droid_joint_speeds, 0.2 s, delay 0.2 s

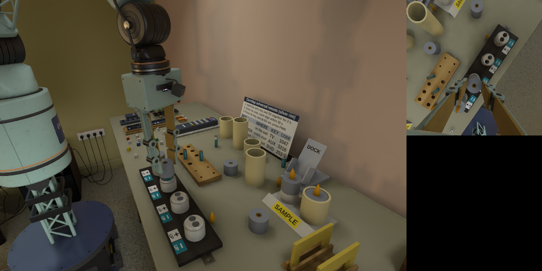R joints 55 45 110 0 26 -170, 452 -595 110, 0 0 -100, -90 -43 0, 45. Torso joints 154. Base. Camera 324 -1138 430, 38 82 -42, 89 -44 -6

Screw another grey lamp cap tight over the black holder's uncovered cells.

[0.00, 0.03, 0.00, 0.00, -0.03, 0.00, 0.76, 0.000, 0.000, 0.000, 0.00]
